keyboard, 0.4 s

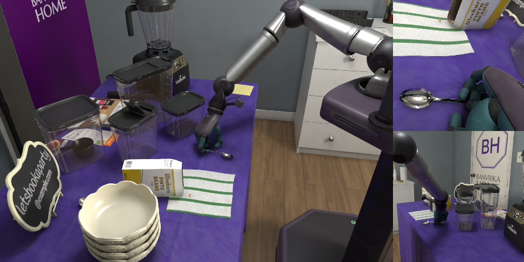R 42 746 967, 17 97 -17, -78 2 -63, 13, tips 17 27 107, 18 67 107, 6 43 74, -10 40 66, -22 39 60. Camera 745, -1 56 83, 100 2 0

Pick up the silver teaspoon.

> d21 w14 k5 e15 l2
